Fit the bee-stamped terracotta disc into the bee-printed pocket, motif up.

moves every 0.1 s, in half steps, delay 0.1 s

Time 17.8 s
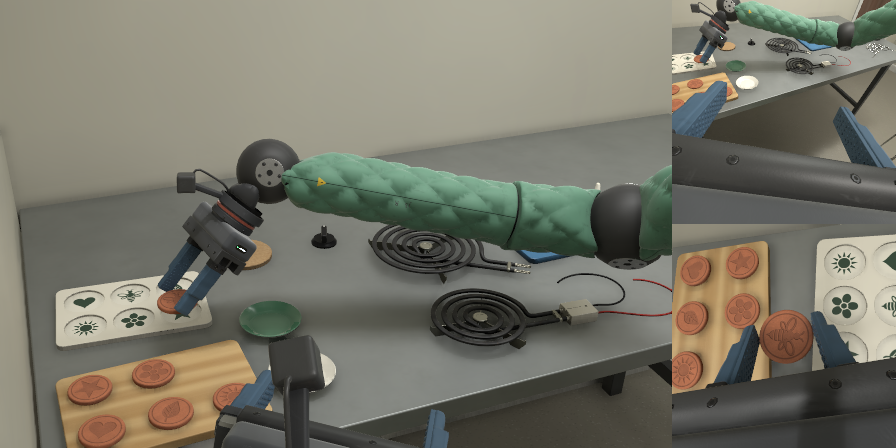C529 R447657483440572465450501587054e607635498 L507597361518528594597511478110e561654228

R455514551502518501500
R467514540499518502500
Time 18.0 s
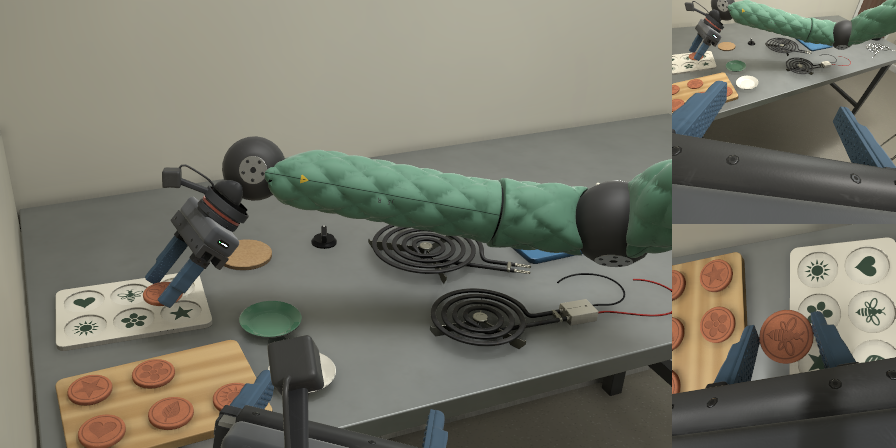C529 R441658489438572469456500590054e602633497 L507597361518528594597511478110e561654228

R478514531499518502500
R489508517502514501500
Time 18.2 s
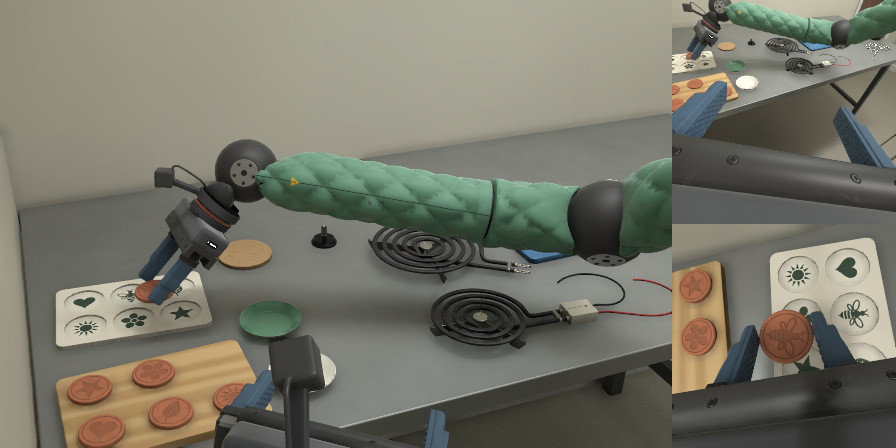C529 R437660494435572474463501593054e598632495 L507597361518528594597511478110e562654228

R495504511502510501500
R498498506500506500500
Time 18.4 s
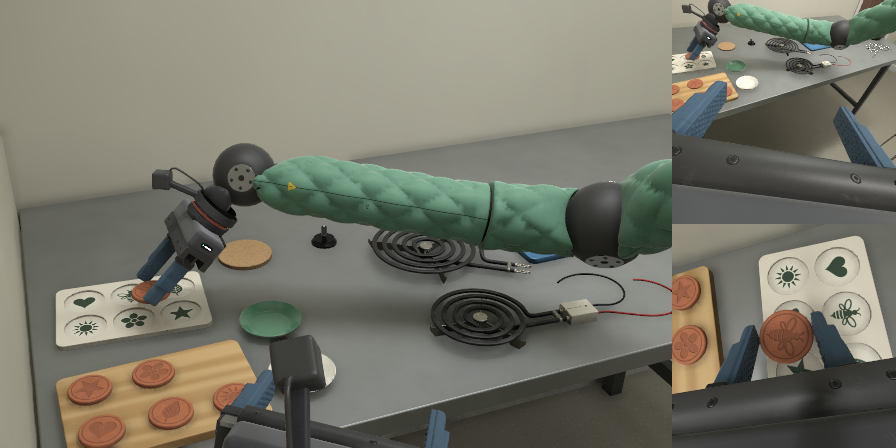C529 R436661495435572476466500594054e598633495 L507597361518528594597511478110e562654228

hold
hold
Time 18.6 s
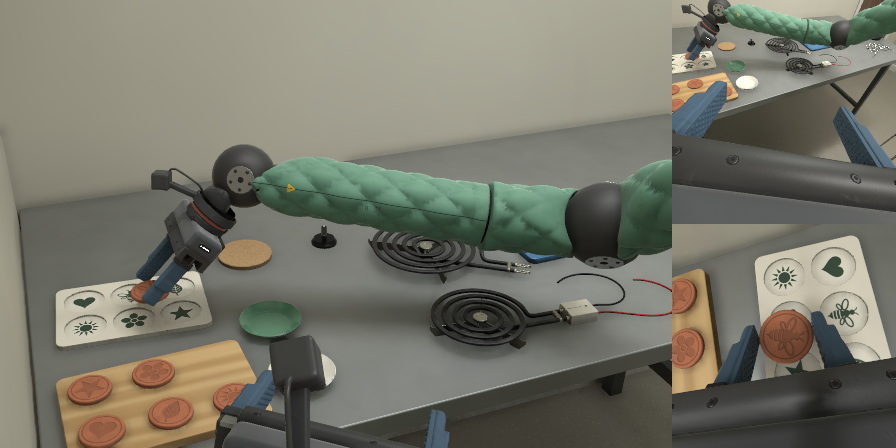C529 R436661496434572477468500595054e598633495 L507597361518528594597511478110e562654228

hold
R490500518
R475502536
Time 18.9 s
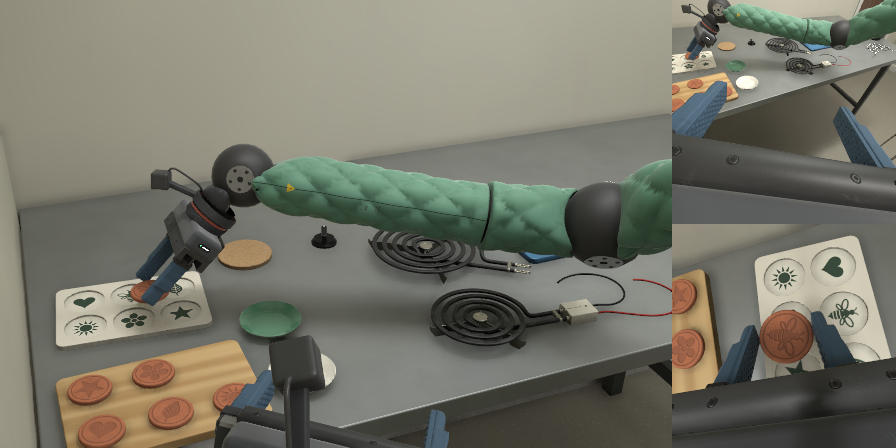C529 R436661496434572477468500595054e598633495 L507597361518528594597511478110e562654228

R465504548
R464510550
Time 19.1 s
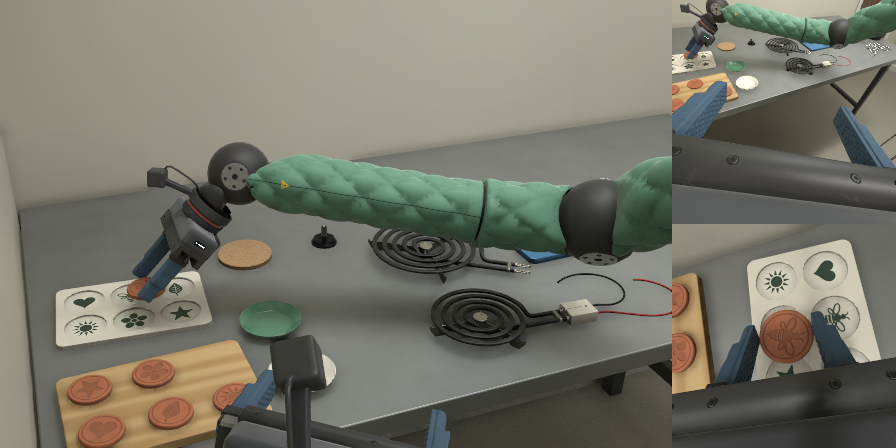C529 R433662499434572477468500595054e594631494 L507597361518528594597511478110e561654228

R467518547
R473528542
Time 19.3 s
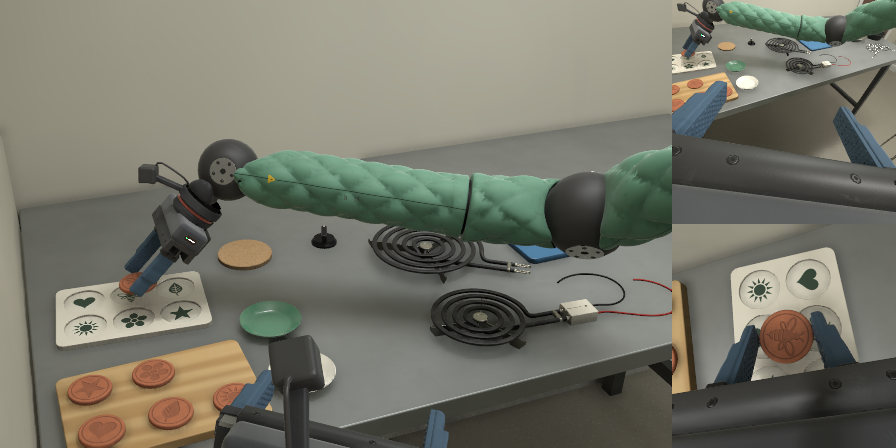C529 R429663505434572477468501595054e590627494 L507597361518528594597511478110e561654228

R484530526
R495524511
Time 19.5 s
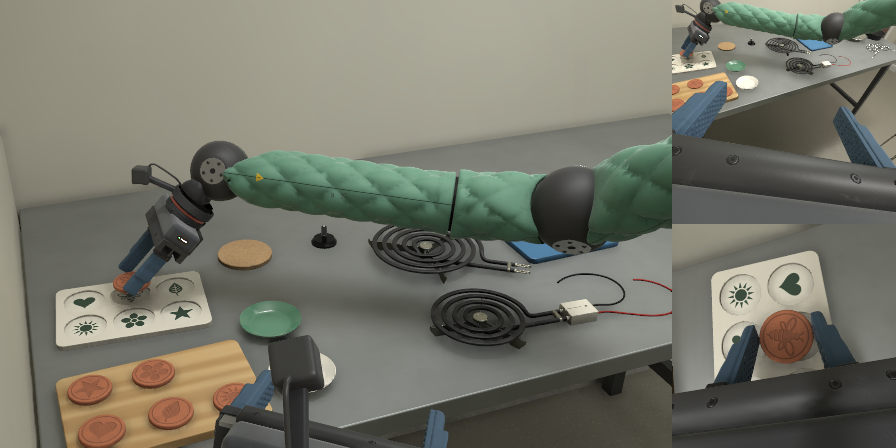C529 R425667509434572477467501595054e585625492 L507597361518528594597511478110e562654228

R501516502
R502508499
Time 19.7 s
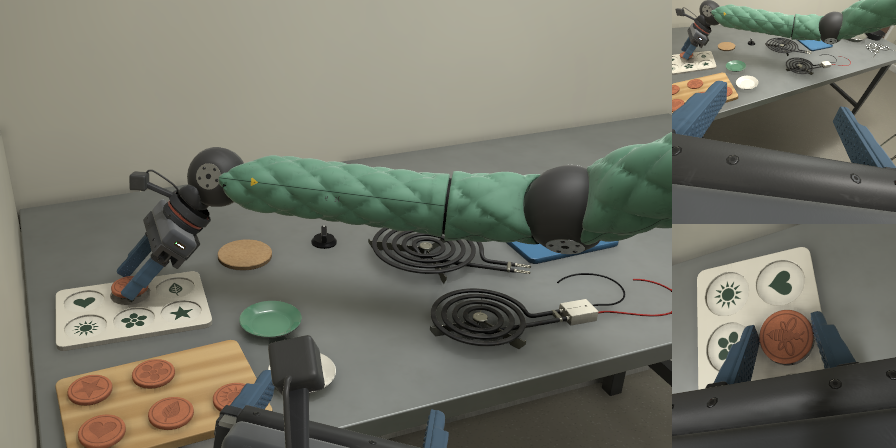C529 R424670511434572477468500595054e583625491 L507597361518528594597511478110e562654228

R504504499
hold
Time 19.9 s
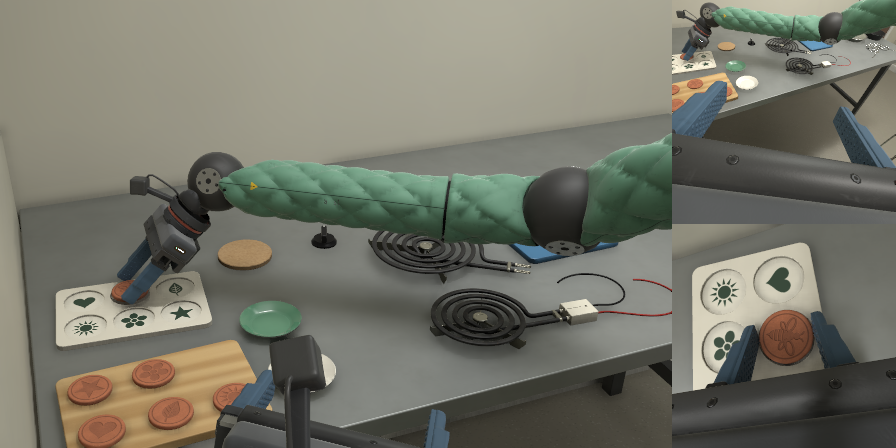C529 R424671511434572477468500595054e583625491 L507597361518528594597511478110e562654228

R502498501
hold
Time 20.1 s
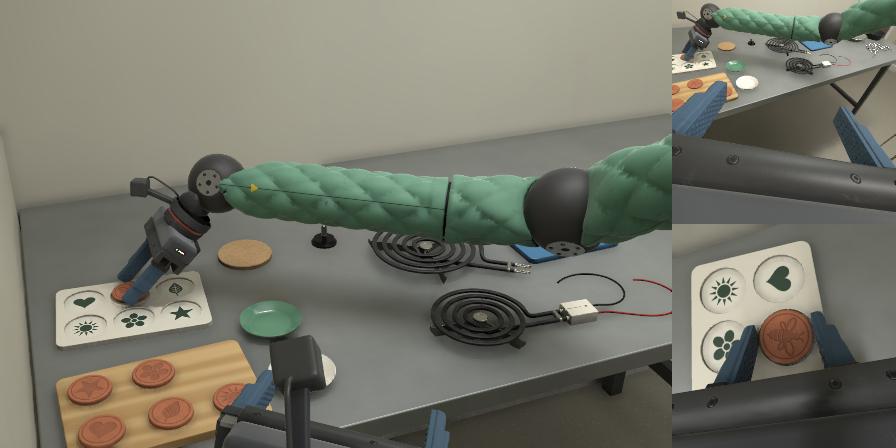C529 R424672511434572477468500595054e583625491 L507597361518528594597511478110e562654228

hold
hold
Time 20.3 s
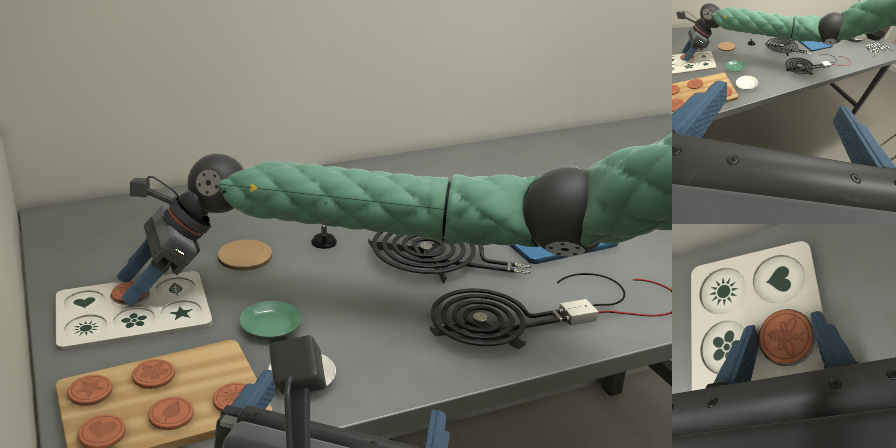C529 R424672511434572478468500595054e583625491 L507597361518528594597511478110e562654228

R504498501500500500510
R504498501500500500508
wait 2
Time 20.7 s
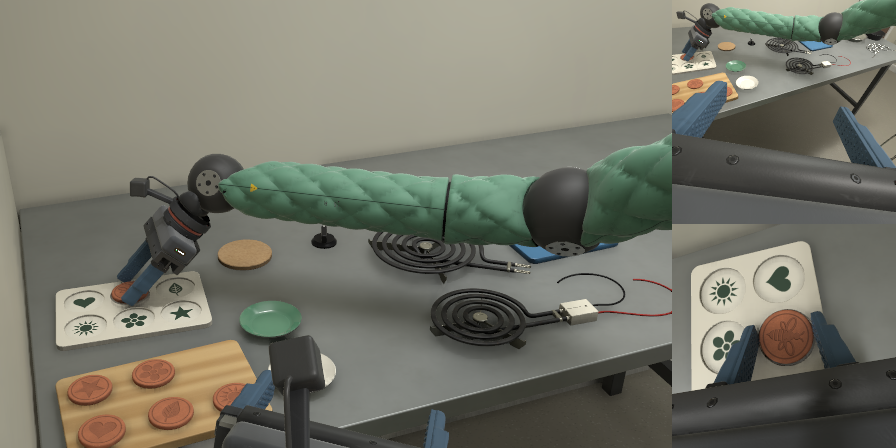C529 R424672511434572478468500595060e583625491 L507597361518528594597511478110e562654228

R504488501500500500508
R506468500e489494497
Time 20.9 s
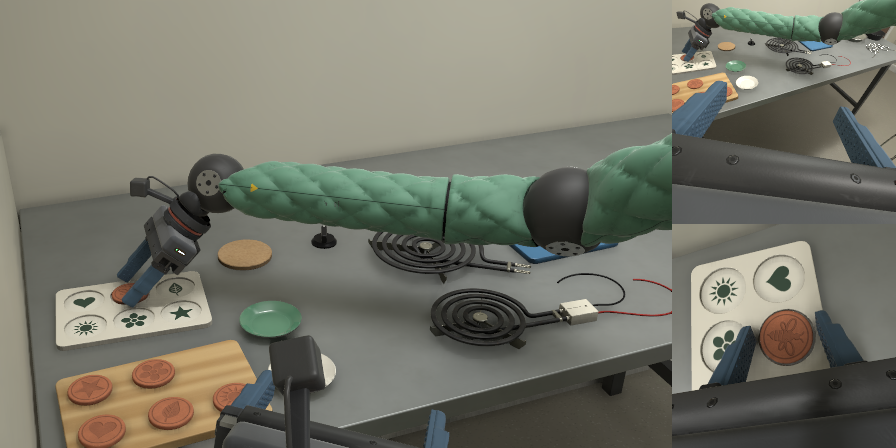C529 R424672511434572478468500595062e583625491 L507597361518528594597511478110e562654228

R513442504501500498517
R523424507
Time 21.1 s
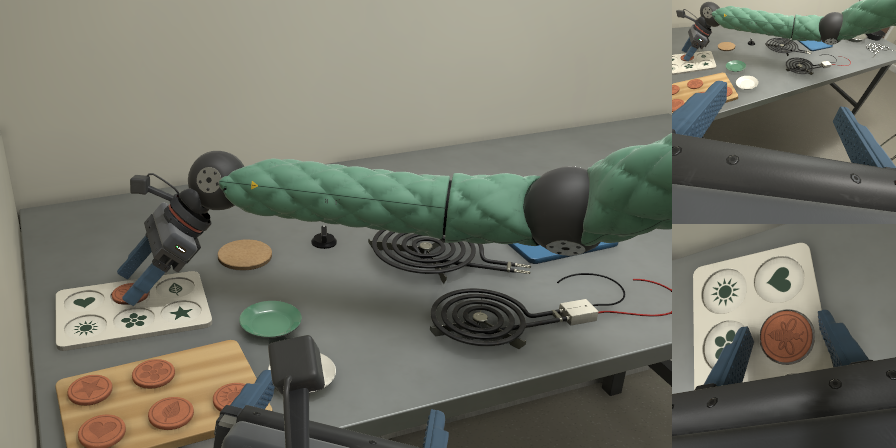C529 R425669511434572478468500595071e584625491 L507597361518528594597511478110e561654228

R538414513501500498509
R553414518501500498500
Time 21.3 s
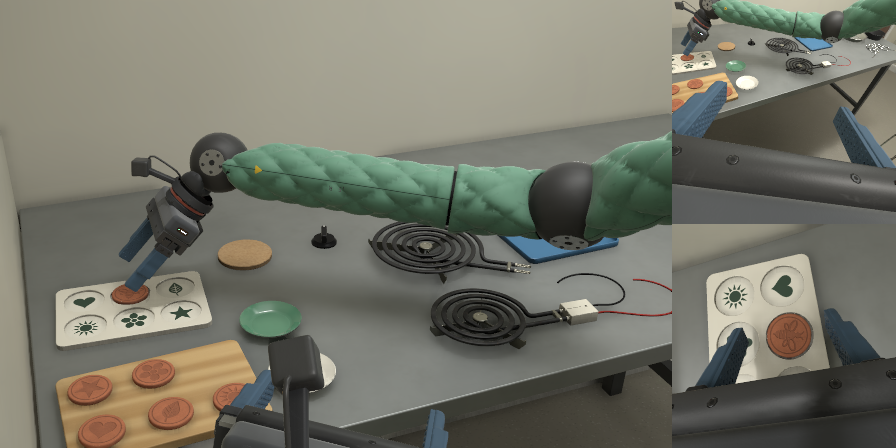C529 R427661512435573478468500595079e586624494 L507597361518528594597511478110e562654228

R556422521501500498500
R549440517
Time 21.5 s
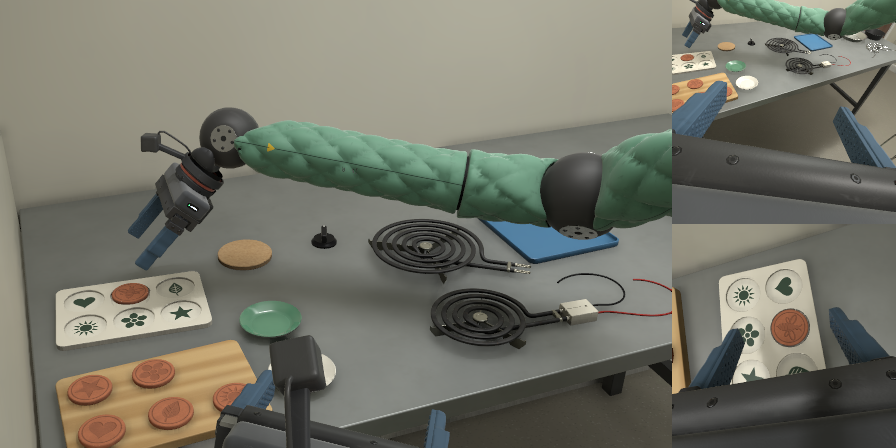C529 R432653513435573479468500595088e591623499 L507597361518528594597511478110e562654228

R533464510499500498500e510496509
R515484505
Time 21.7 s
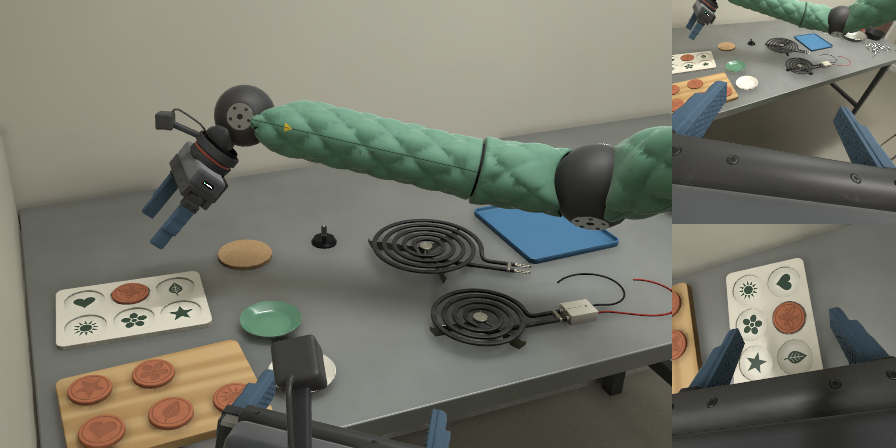C529 R437646515436574479468500595088e596622503 L507597361518528594597511478110e562654228

hold
hold
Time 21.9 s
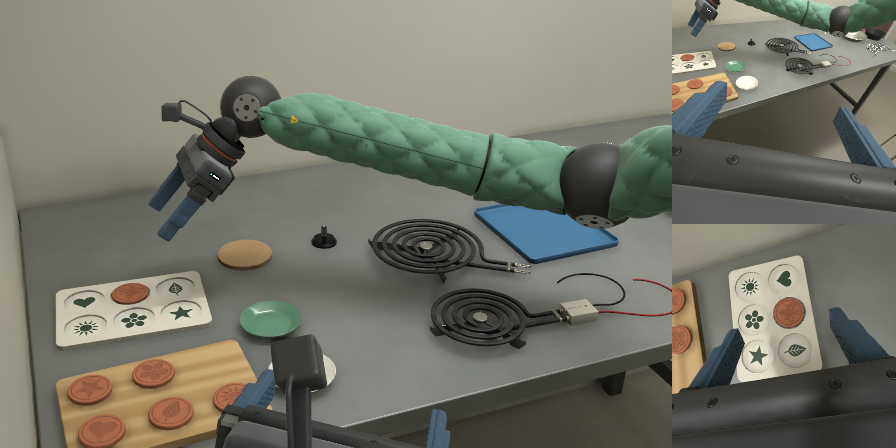C529 R439644515436574479468500595088e597622504 L507597361518528594597511478110e562654228

hold
hold
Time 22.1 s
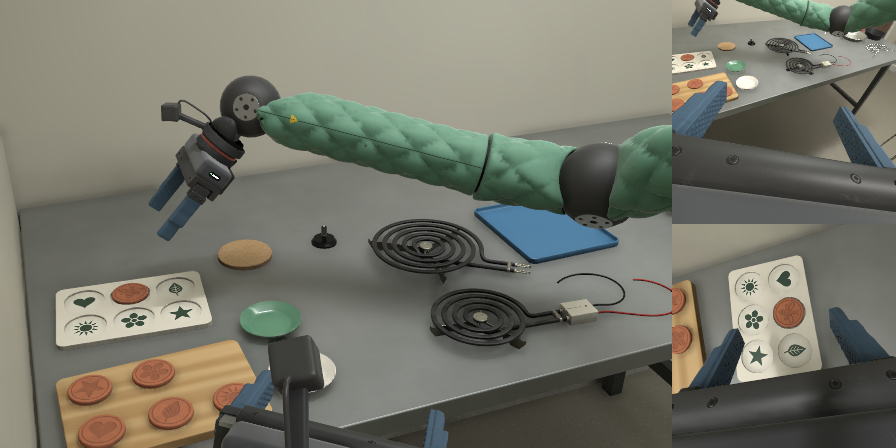C529 R439644516437574479468500595088e597622504 L507597361518528594597511478110e562654228

hold
hold
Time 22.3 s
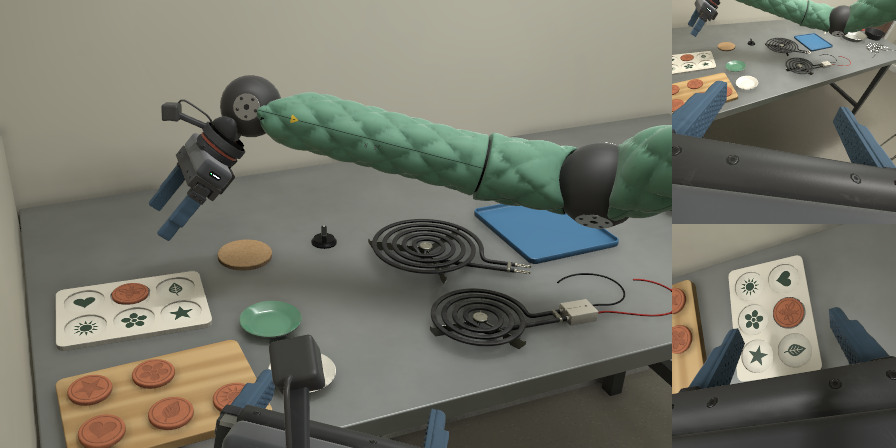C529 R439644516437574479468500595088e597622504 L507597361518528594597511478110e562654228

hold
hold
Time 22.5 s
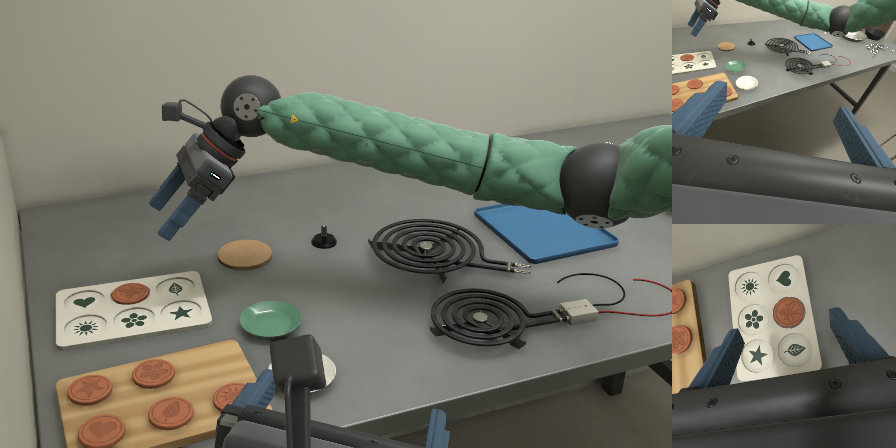C529 R439644516437574479468500595088e597622504 L507597361518528594597511478110e562654228

hold
hold
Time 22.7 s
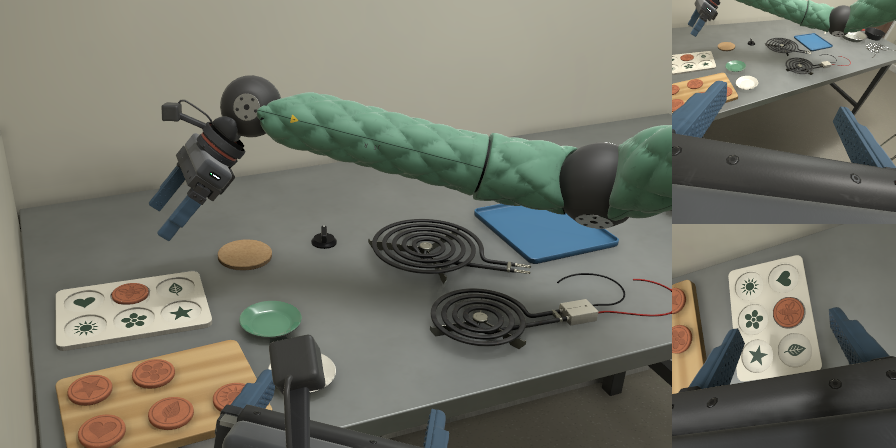C529 R439644516437574479468500595088e597622504 L507597361518528594597511478110e562654228

hold
hold
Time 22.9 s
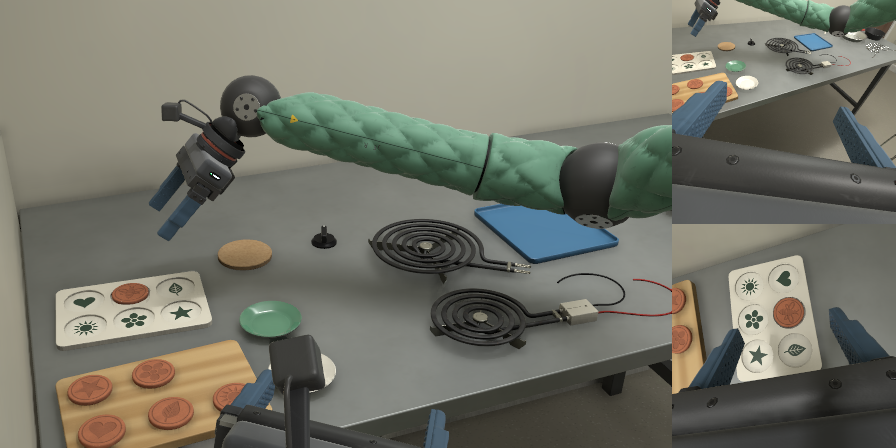C529 R439644516437574479468500595088e597622504 L507597361518528594597511478110e562654228

done
